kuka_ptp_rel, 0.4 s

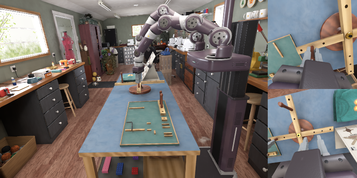R joints 16 47 -4 97 5 32 -20, 534 -312 234, 16 0 -99, 1 -100 0, 32. L joints -29 58 14 65 0 37 0, 526 -69 138, 9 -5 -99, -48 -88 0, 15. Torso joints 872. Base. Camera 466 1061 484, 8 -94 -34, -100 -6 -7

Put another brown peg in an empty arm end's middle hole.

L: PTP_REL {A1 0.01, A2 0.32, A3 0.10, A4 -0.14, A5 -0.01, A6 -0.28, A7 0.00}
L: GRIP(0.3)
